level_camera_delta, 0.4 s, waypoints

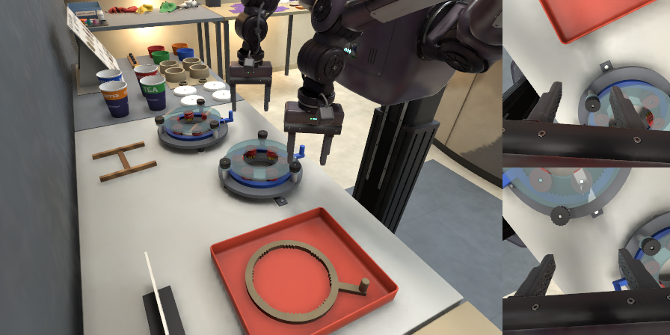R 1 379 814, 0 100 0, -100 0 -4, 79. L 124 379 558, -1 100 0, -100 -1 8, 59. Base. Camera 519, 1 59 81, 100 -1 0

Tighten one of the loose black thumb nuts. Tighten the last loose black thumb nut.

R481485522500485500531 L507485472499484499551 B500500500
